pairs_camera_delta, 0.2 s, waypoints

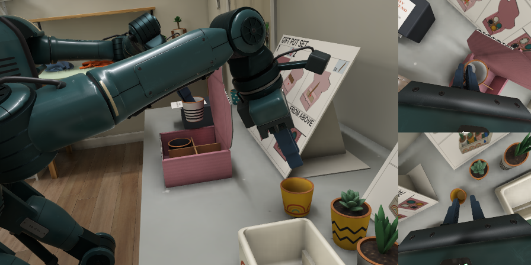R 148 33 523, 47 80 38, -11 48 -87, 26. L -28 -85 868, 49 78 39, 47 14 -87, 7. Base. Camera 363, -10 -93 -35

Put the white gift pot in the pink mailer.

R: position x=+0 y=+0 z=+0 | L: position x=+18 y=+16 z=-30 rotation rx=-0.4 ry=-1.4 rz=-1.1 grip=-7
